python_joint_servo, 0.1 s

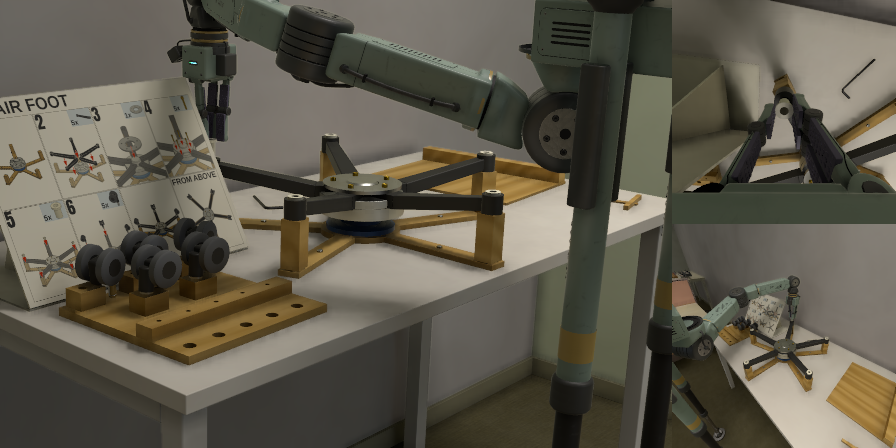R joints -33 105 90 57 77 98 -32, 873 47 166, 0 0 -100, 13 -99 0, 21. Torso joints 600. Base. Camera -487 1323 513, 62 -74 -26, -76 -65 3
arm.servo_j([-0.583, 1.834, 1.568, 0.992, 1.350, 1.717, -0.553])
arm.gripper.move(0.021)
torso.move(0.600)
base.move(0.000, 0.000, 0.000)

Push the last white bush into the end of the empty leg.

arm.servo_j([-0.586, 1.828, 1.571, 1.000, 1.354, 1.712, -0.557])
arm.gripper.move(0.000)
